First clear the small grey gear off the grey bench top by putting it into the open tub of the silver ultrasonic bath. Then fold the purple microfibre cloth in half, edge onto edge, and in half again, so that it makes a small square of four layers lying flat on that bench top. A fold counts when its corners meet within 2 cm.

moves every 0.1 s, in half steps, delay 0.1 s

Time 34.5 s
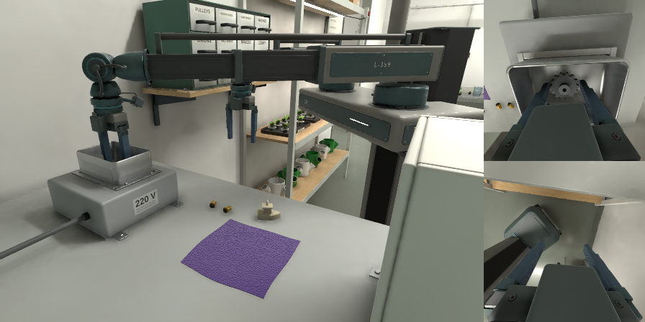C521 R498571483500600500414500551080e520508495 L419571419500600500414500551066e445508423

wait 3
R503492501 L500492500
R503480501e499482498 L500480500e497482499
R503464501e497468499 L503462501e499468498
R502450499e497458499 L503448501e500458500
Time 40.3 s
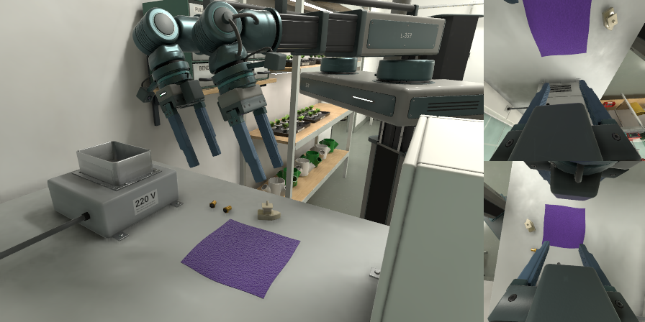C521 R482550379535591480450500413060e477492410 L510550363535591479550500587060e510492389

R501544502e501542497 L501546502e503542498
R501554502e504544495 L501554502e507544496
R501552502499500498500e502544496 L502554503e505544497
R502550503e501544497 L502552503e503544498
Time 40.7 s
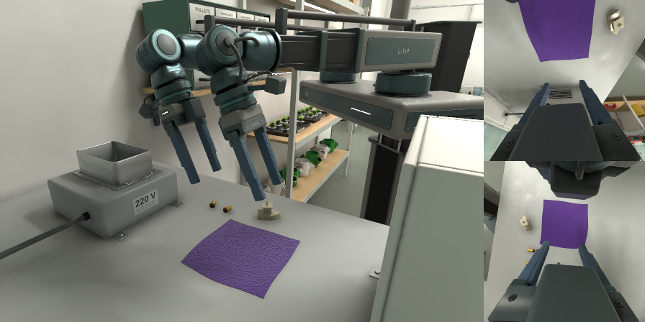C521 R482559379534592480450500413060e477501410 L510559363534592480550500587060e510501389

R502548503e500544500 L501550502e499544498
R501550502e502544499 L501550502e501544497
R501548502e499544498 L502548503e499544498
R501548502e500544500 L502548503e500544500
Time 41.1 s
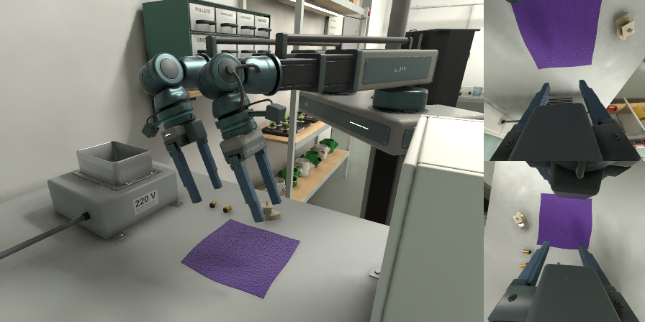C521 R482569379534592480450500413060e477511410 L510569363534592480550500587060e511511389

R502550503e502544499 L501550502e501544497
R502550503e502544499 L501552502e501544497
R501550502e502544499 L501550502e501544497
R501546502e497544499 L501546502e499544498
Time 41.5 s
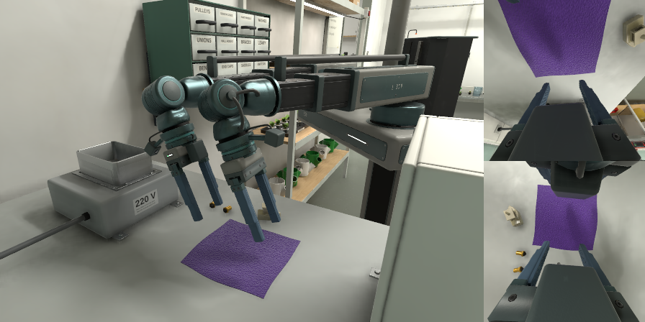C521 R482579379534592480450500413060e477521410 L510579363534592480550500587060e511521389

R501538502e494544501 L501538502e494544501
R501526502e494532501 L502526503e495532503
hold
hold
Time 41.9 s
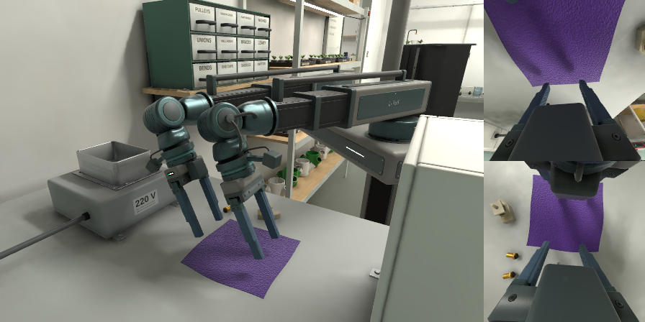C521 R482588379535591480450500413060e476530410 L510588363535591479550500587060e510530389

L501494502
hold
hold
L501498502
R502506503e500510500 L501506502e499510498
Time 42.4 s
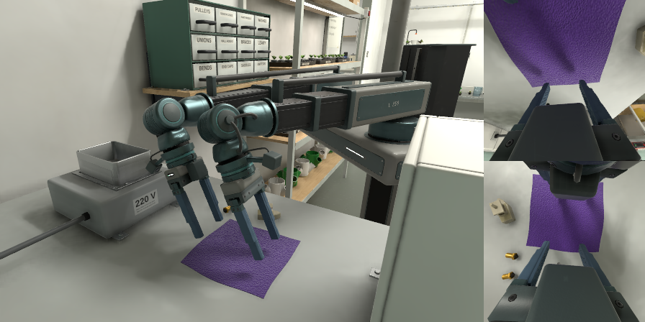C521 R482588379535591480450500413060e476530410 L510588363535591479550500587060e510530389

R502520503e500524500 L501520502e499524498
R501528502e499532498 L501530502e500532500
R501524502e499528498 L501524502e500528500
R501510502e499514498 L502510503e500514500
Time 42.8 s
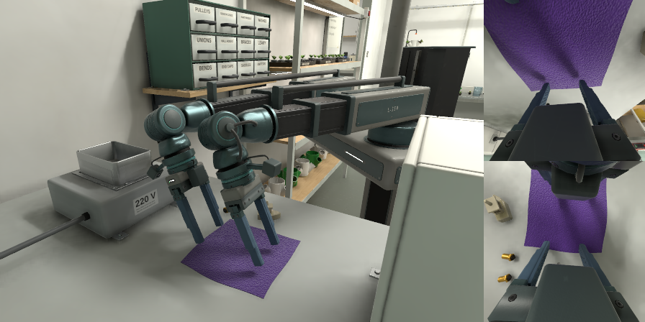C521 R482593379535591480450500413060e476536411 L510593363535591479550500587060e510536389

hold
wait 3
L501498502
R501498502
hold
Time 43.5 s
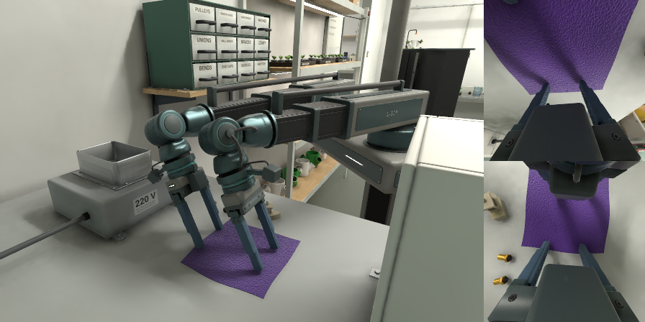C521 R482594379535591480450500413060e476536411 L510594363535591479550500587060e510536389

hold
hold
hold
R501498502 L501498502
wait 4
R501500502 L501500502
hold
hold
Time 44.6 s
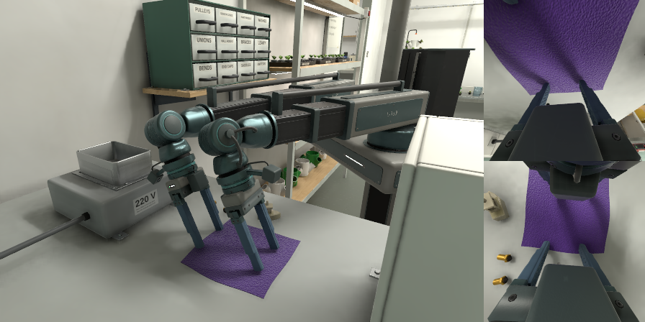C521 R482594379536591479450500413060e476537411 L510594363535591479550500587060e510537389

hold
L501500502501500502500
hold
hold
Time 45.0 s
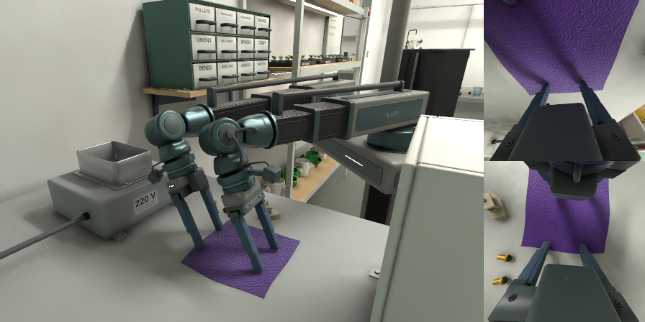C521 R482594379536591479450500413060e476537411 L510594363535591480550500587060e510537389

L501502502501500502500
L500502500502500503500
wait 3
R500500500500500500490 L501502502501500502490
R500500500500500500490 L501502502501500502490
R500500500500500500490 L501502502501500502490
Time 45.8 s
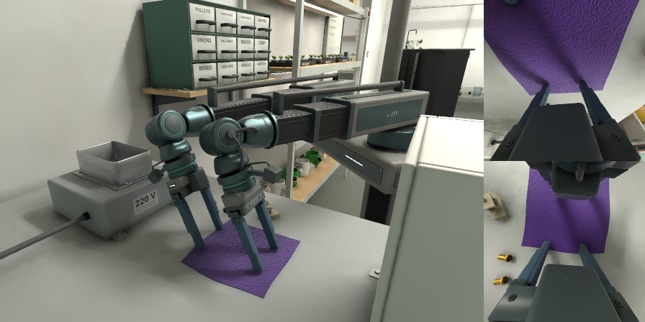C521 R482594379535591479450500413060e476537411 L510594363535592480550500587060e510537389

hold
L500502500501500502490
L499502498501500502490
L500502500501500502490
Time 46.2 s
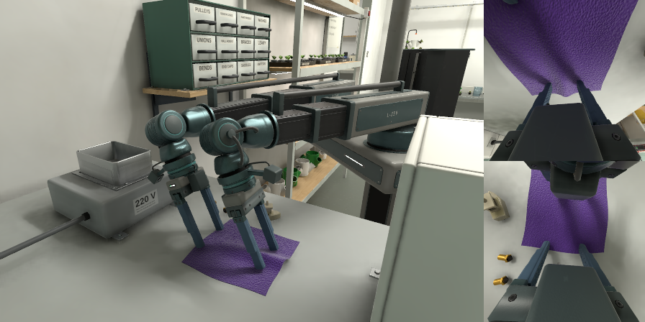C521 R482594379535591479450500413060e476537411 L510594363535592480550500587051e510537389

L502502499501500502490
L502502499501500502490
R500500500500500500490 L500502500501500502490
R500500500500500500490
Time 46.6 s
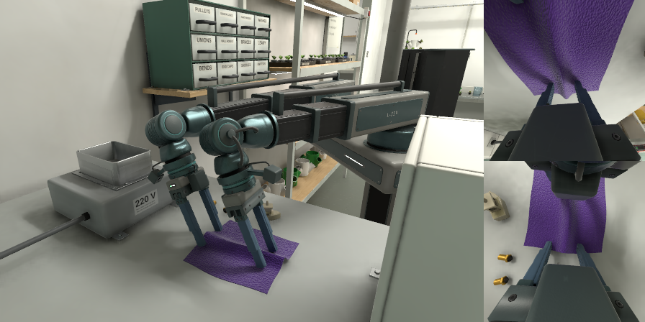C521 R482594379535591479450500413050e476537411 L510594363535592480550500587041e510537389

R500500500500500500490 L502502499501500502490
R499500498500500500490 L501502497501500502490
R499500498500500500490 L499502498501500502490
R499500498500500500490 L500502500501500502490
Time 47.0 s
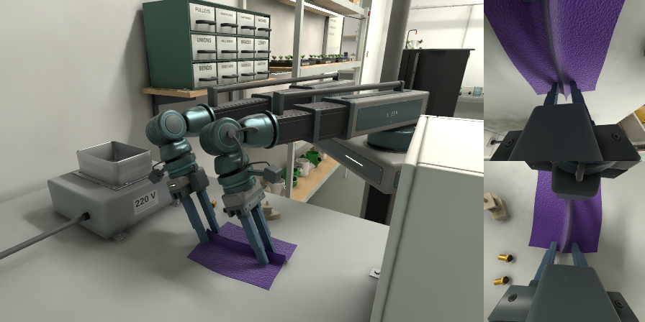C521 R482594379535591479450500413030e476537411 L510594363535592480550500587023e510537389

R500500500500500500490 L500502500501500502492
R500500500500500500490 L500502500501500502493
R500500500500500500494
R500500500500500500495
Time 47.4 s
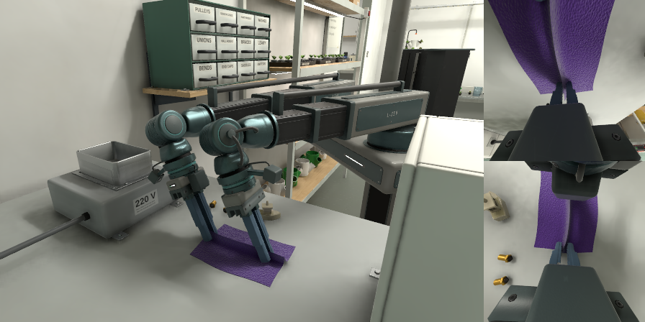C521 R482594379535591479450500413011e476537411 L510594363535592480550500587007e510537389

hold
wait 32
R498496501 L500498500
R498484501e499484498 L500486500e505484497
R500464500e499468498 L502466499e503468498
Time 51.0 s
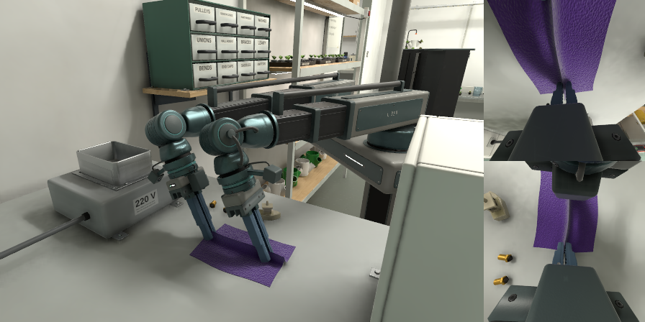C521 R482594379536591479450500413003e476537411 L510594363535592480550500587004e510537389

R503446501e497456499 L504446502501500502495e500456500
R504438502e496452500 L502438503e497452502
R501440502501500502500e494454501 L501440502e495454503
R499444503e496456500 L501442502e498456501
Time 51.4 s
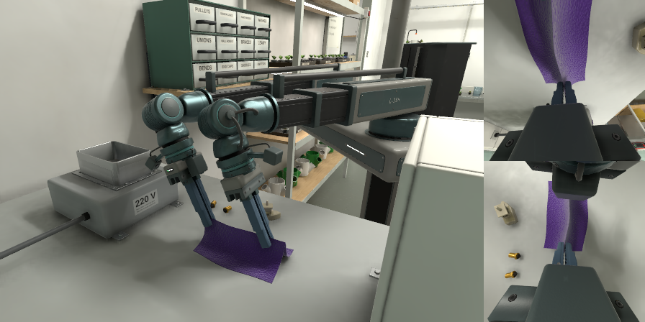C521 R482584379537591479450500413003e476528411 L510584363535591480550500587004e510528389

R501450502e501456497 L501450502e502456499
R501466502e505466497 L501466502e505466497
hold
hold
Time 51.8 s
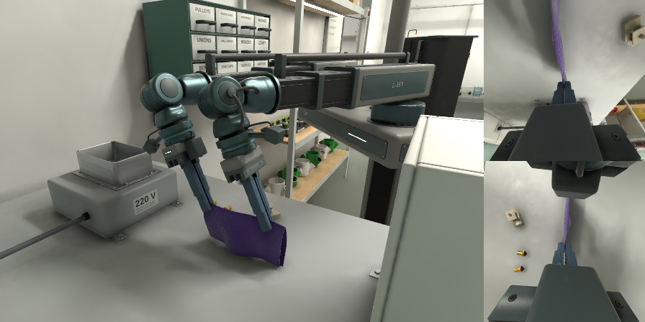C521 R482576379535591480450500413003e476519411 L510577363534592481550500587002e511519389

hold
hold
hold
R502496503 L502496503
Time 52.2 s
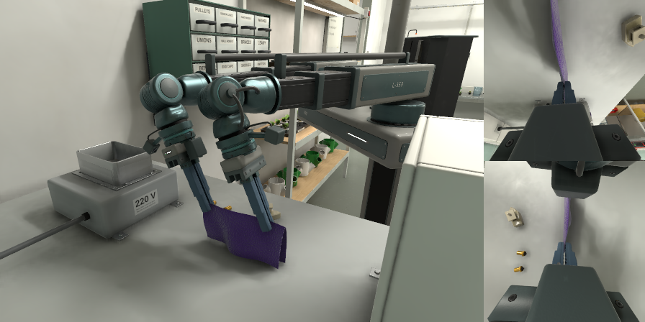C521 R482576379535591480450500413003e476519410 L510577363534592481550500587002e511519388

hold
hold
hold
hold
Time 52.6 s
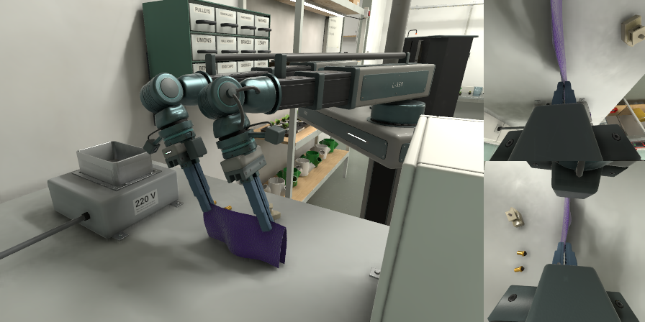C521 R482576379535591480450500413003e476519411 L510577363534592481550500587002e511519389

hold
hold
hold
hold
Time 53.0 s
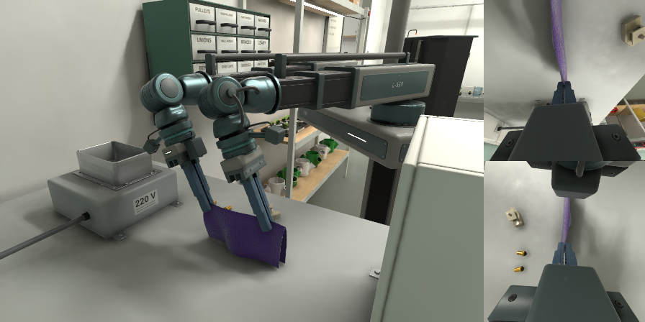C521 R482576379535591480450500413003e476519411 L510577363534592481550500587002e511519389

hold
hold
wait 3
R501496502 L502494503499494498500
L504492507498486497500
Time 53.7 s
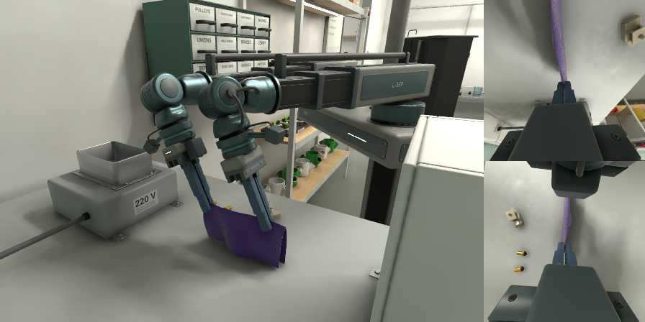C521 R482576379535591480450500413003e476519411 L510577363534592481549500587002e510519388

R500496500 L506494510497476499500
L507496517498468501500
R500496500498500501500 L506496518498462501500
R500496500 L506496518498462501500
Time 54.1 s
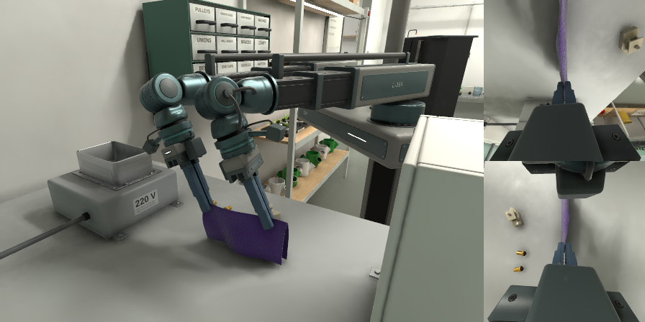C521 R482576379535591480450500413003e476519410 L511577365538591485535501594002e509519388

R499496498498500501500 L504496519500462500500
L504496519501462502500
R500496500497500502500 L501498518499462503500
R499496498 L501498518498464501500
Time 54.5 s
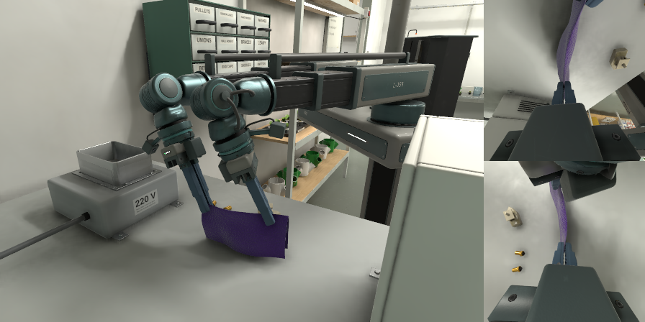C521 R481576378535591479450499413003e476519410 L511577368540591496507501600002e508519385

R499496498 L499496519498464501500
R499496498497500502500 L497498518499462503500
R499496498 L497498518499462503500
R499496498497500502500 L497498518499462503500
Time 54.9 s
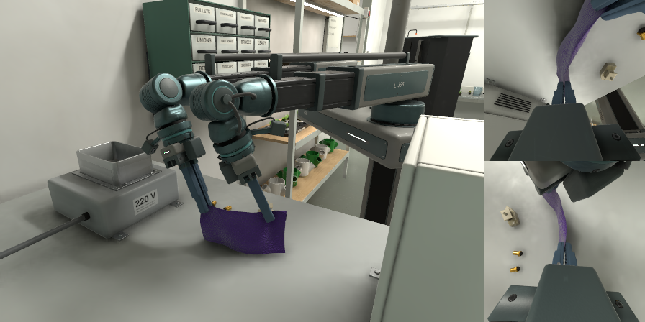C521 R481576377534591477450496413003e476519411 L511577372539592507479502598002e508519382

R499496498497500502500 L494498517499462503500
R500496500497502502500 L493498516499464503500
R499496498495502503500 L490498515499464503500
R499496498495500503500 L489498516499462503500
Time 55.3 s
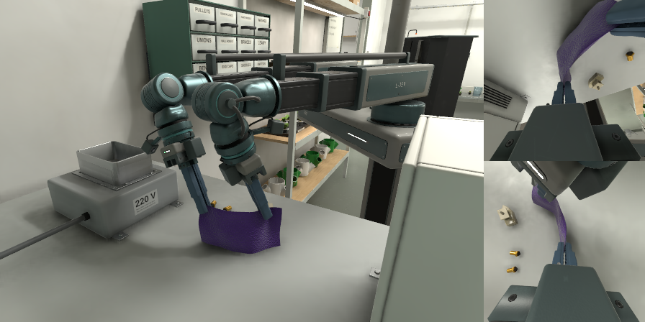C521 R480576376532591474450493414003e477519412 L509577376533593518449502586002e510519379

R499496498495500503500 L489498516499462503500
R498494497495500503500 L489498513499464503500
R499494498495500503500 L489498513499464503500
R499494498495500503500 L487498513499462503500
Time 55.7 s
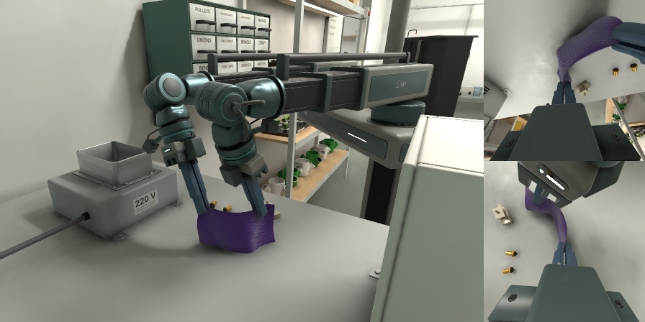C521 R480576375530591471450489414003e478519413 L506578378526593526427501569002e512519377

R499494498493500504500 L485496514499462503500
R498494497493500504500 L484496512499464503500
R499494498493500504500 L484498509499464503500
R498494497493500504500 L483498507500462504500
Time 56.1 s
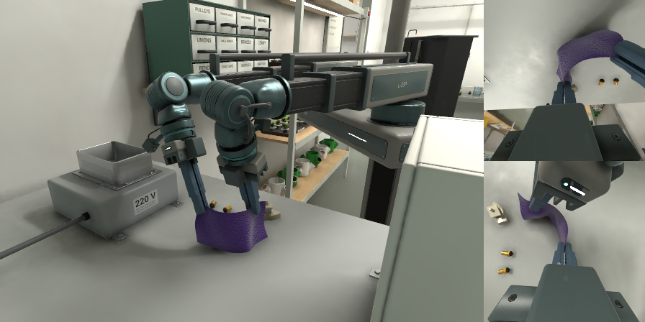C521 R479576375528590467451484415003e478519414 L503578380517594531413500549002e513519377

R498494497491500505500 L481498504500462504500
R497492495491500505500 L479500500498464504500
R496492493491500505500 L477500497496464505500
R495492491490500506500 L477500497495464508500
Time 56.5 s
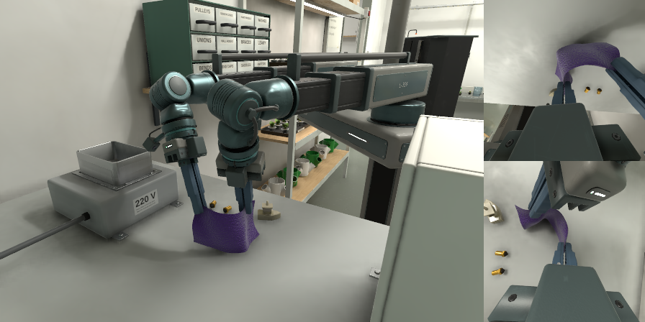C521 R479575373525589462451478416003e480519416 L499578381506594533403498522002e516519376

R493490488490500506500 L477500493495464508500
R493488488490500506500 L475498489495464508500
R492488486490500506500 L473498486494464510500
R492488486488500507500 L474498483493464511500
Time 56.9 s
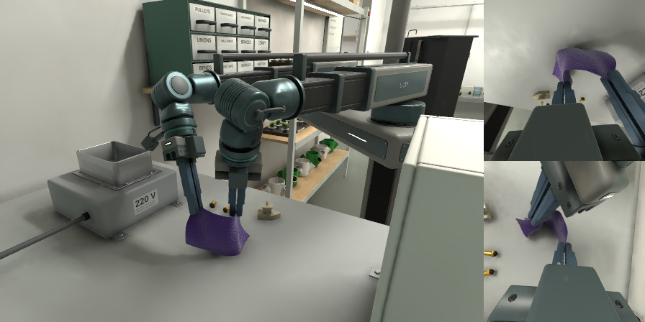C521 R477574370521587456452470417003e480519417 L493579379492595530400493495002e518519376

R491486484488500507500 L473496481491464512500
R490486483488500507500 L472494477492466514500
R489484481488500507500 L473492474492466514500
R491484480488500507500 L472492472490466515500
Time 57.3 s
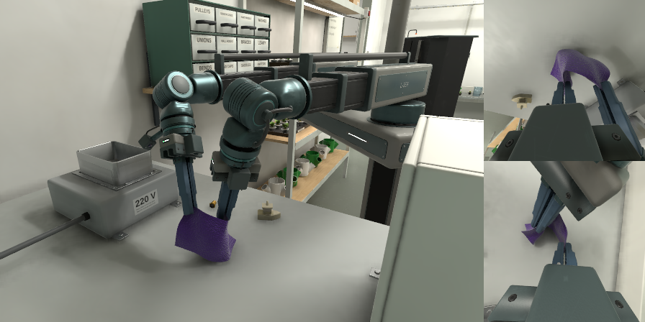C521 R475572367517584448454460420003e481519417 L487579374477595521406484470002e521519377

R489482481486500508500 L471488471490468515500
R488480479486502508500 L472486468491468517500
R488480479486502508500 L473482465491468519500
R489480477486500508500 L473480465489470520500
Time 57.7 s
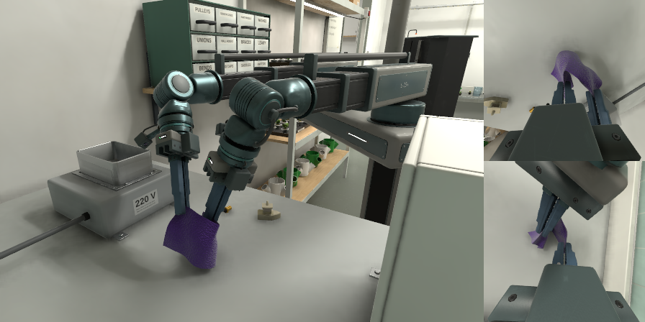C521 R472569362512579440456450425003e481519418 L481577367463592508419472449002e524519379

R489478477486500508500 L473476465489470520500
R487476478484500509500 L474472464490472522500
R487474478483500507500 L476468463488472523500
R487472478483500507500 L475464461488472523500
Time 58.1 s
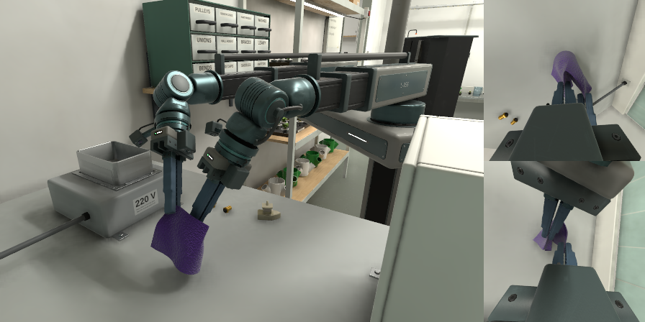C521 R469565356507573432460440431003e481519417 L474573359449586491437456435002e526519381

R486470476483500510500 L475460461486476524500
R485466474479500512500 L477456460482482525500
R483456468476500514500 L476452459476490523500
R480448466472500516500 L476446459470498520500
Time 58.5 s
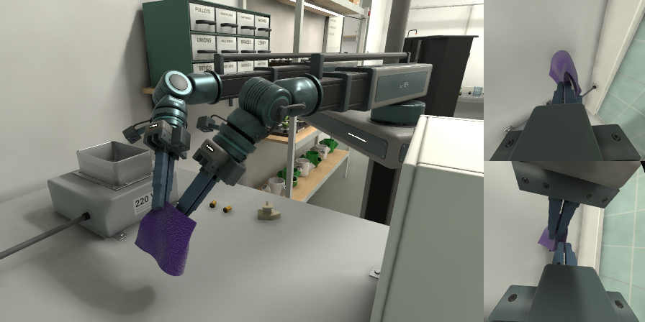C521 R465559350503564423465429439003e480519417 L469565350438574473459440431002e527519383

R481444467471500517500 L478442459467500519500
R483440471470500515500 L480438463466500520500
R487436473468500517500 L481434467466500520500
R487438478471500517500 L484438472469500518500
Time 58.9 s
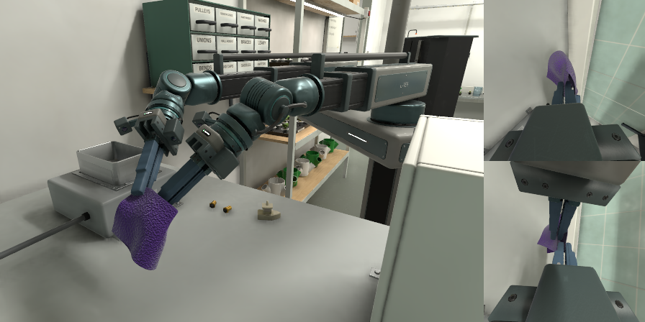C521 R461549343496547412474414456003e480519417 L463554341429556458470421447002e528519383

R493458488481500511500 L491458484481500511500
L498482497491500505500
L501492502
hold
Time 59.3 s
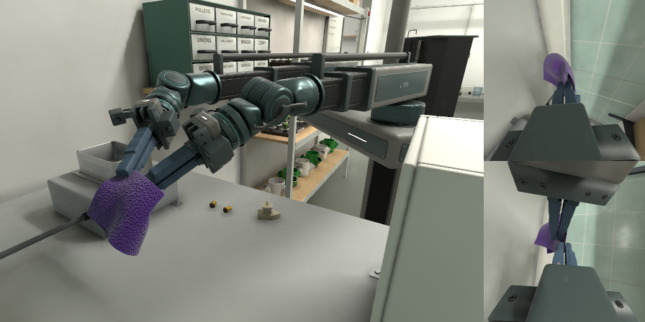C521 R459541339493534406482407468003e480519416 L461546337425543450477412459002e528519384

hold
R501498502 L501500502
R501506502e500510500 L501508502e499510498
R501520502e500522500 L502520503e500522500
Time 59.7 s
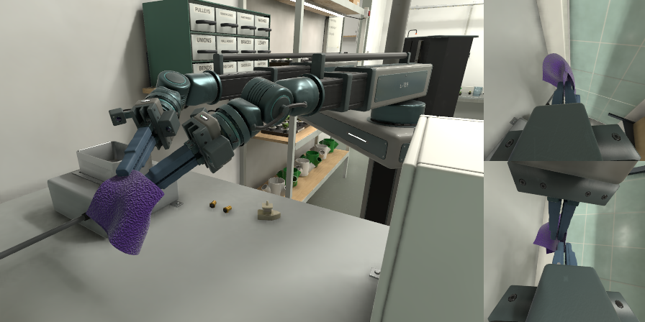C521 R459541339493534406482407468003e480519417 L461546337424543450477412459002e528519384

R502534503e500536500 L502534503e500536500
R502546503e499544498 L501546502e497544499
R502554503e501544497 L501554502e495544496
R501552502e501544497 L502552503e496544498
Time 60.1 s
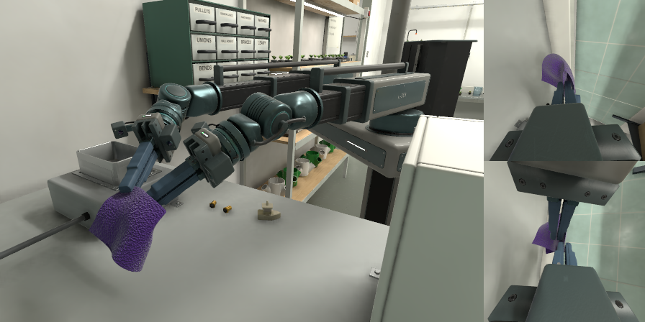C521 R459548339493534406482407467003e480526416 L461554336425543450476412459002e528526384

R503546501e501544497 L502548503e499544498
R502544503e500544500 L502544503e499544498
R502546503e500544500 L501546502498500504500e499544498
R501544502e500544500 L501544502e499544498
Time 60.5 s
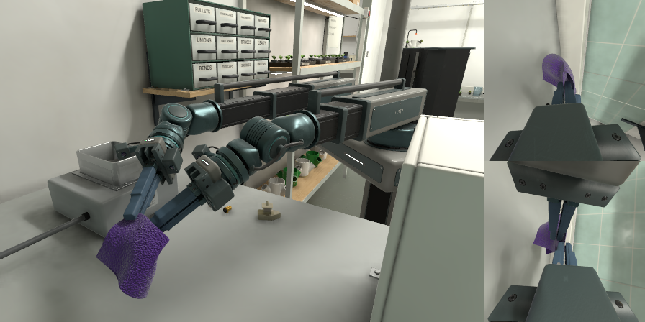C521 R459559339493535407481408466003e480536416 L461565337425544451475412458002e528536384

R501544502e500544500 L501544502e500544500
R502538503e501544502 L501536502e501544502
R502524503e501536502 L501524502e504536502
R501508502
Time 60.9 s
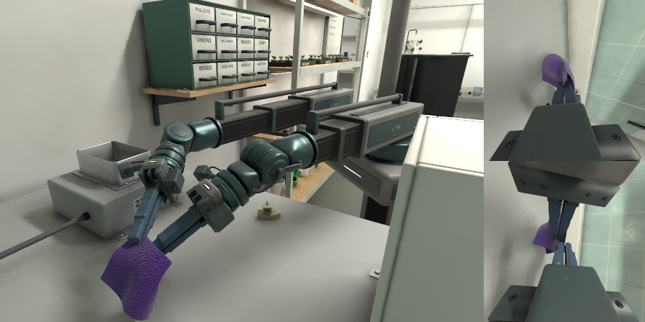C521 R459569339493535407482407467003e480546416 L461574337425544451476412459002e528546384

hold
hold
hold
hold
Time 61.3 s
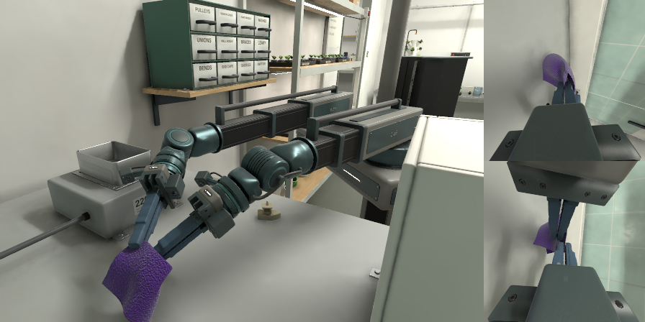C521 R459570339493534406482407468003e480548416 L461576337425543450477412459002e528548384

hold
R505500509502500499500 L505502509502500499500
R509506516505500497500 L509506516503500498500
R514512524507500496500 L515512526507500496500
R518518531510500494500 L519520533512500493500
